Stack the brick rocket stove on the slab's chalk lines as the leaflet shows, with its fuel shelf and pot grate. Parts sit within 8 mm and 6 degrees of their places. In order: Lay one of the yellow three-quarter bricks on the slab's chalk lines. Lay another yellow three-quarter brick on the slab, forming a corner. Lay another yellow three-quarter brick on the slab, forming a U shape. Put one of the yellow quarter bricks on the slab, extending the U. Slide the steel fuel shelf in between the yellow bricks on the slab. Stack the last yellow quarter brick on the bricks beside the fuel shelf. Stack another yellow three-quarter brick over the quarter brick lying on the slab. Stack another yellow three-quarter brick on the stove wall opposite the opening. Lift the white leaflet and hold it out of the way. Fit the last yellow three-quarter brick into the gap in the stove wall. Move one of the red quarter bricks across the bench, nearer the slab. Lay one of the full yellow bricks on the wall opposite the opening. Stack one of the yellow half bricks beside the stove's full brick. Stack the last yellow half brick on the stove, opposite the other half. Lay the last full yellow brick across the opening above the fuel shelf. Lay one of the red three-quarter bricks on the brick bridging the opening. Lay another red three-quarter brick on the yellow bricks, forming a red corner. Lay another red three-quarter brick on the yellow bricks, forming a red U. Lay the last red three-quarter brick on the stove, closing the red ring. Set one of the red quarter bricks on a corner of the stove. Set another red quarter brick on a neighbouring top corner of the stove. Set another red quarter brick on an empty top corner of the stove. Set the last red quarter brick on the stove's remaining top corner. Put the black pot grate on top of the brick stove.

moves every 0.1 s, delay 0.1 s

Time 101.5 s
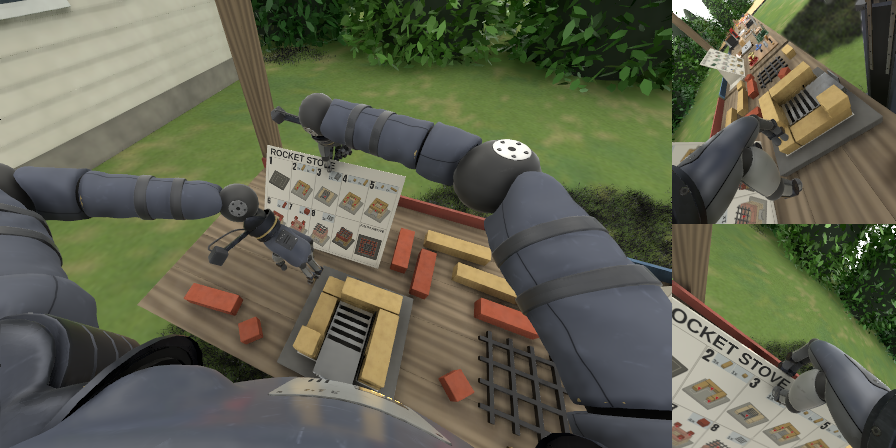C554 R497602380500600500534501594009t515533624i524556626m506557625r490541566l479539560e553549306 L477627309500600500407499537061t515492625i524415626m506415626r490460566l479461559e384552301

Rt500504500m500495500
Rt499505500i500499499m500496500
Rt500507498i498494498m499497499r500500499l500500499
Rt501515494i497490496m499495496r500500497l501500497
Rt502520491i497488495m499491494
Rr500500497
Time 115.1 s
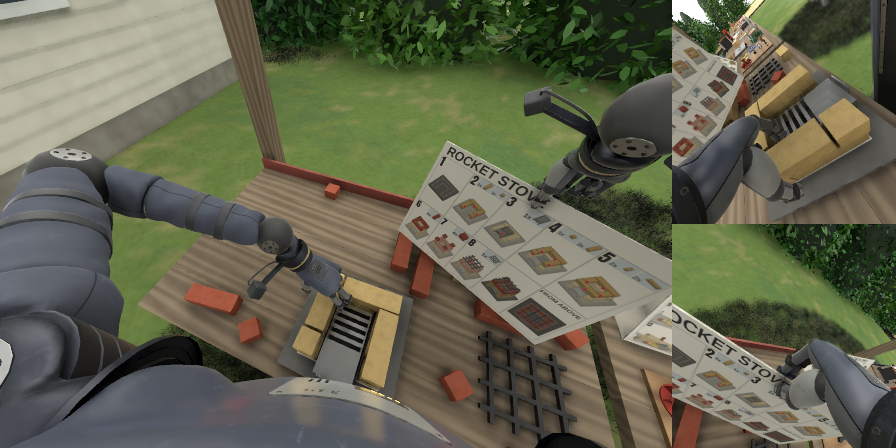C554 R595575320500600500579500562000t515538624i524550625m506551625r490543556l478542551e634535248 L493638297500600500408500539075t515498624i524407626m506407625r490459563l478460557e400558315

L494477508500499500500t500496500m500504500r500501503l501501502e490485494
L487476516500498500500i500503500m500503500e484482489
L480478525500497500500t500495501i500501500m500502500r500501501
L472485536500496500500t501485500i500506500m500506499r500500498l501500499
L466493544500495500500t500497500i500499500m500501500r501500500l501500500
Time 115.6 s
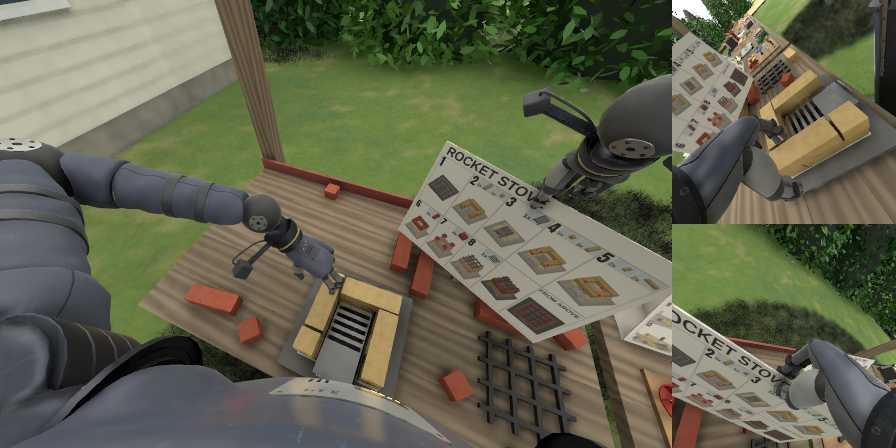C554 R595576320500600500579500562000t515538624i524550625m506551625r490543556l478542551e633535248 L487627304500600500407500536067t515494624i524411626m506412625r490460566l478461559e392551310

L463499548500495500500t500491499i500504500m500505499r500500498l500500499
L462504549500495501500t499508500i500499500m500497501r500500501l500500501
L462508549500494501500m500498500
L462511549500494500500t500508500e497504496
L462513549501495500500e501504501
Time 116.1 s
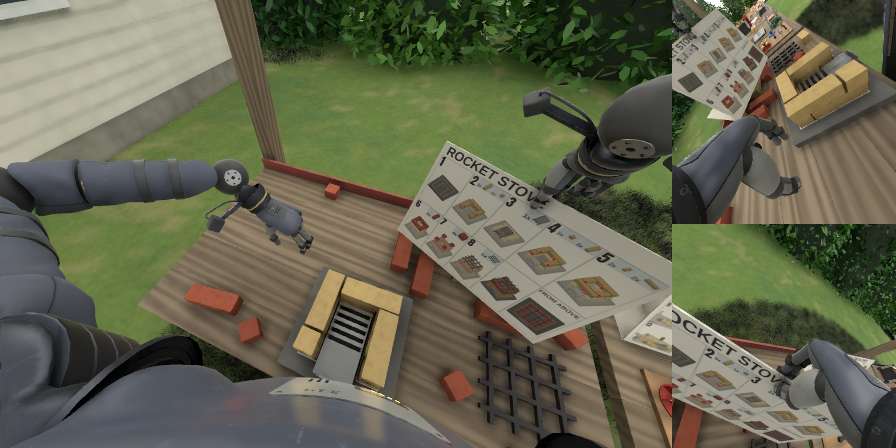C554 R595575320500600500579500562000t515538624i524550625m506551625r490543556l478542551e634535248 L468626330500600500404500526062t515490625i524413626m506414625r490460566l479461559e383552300

L462514549501495501500e505504506
L462516549500495501500
L463517549500494500500
L463519547501494500500
L464519545501495501500
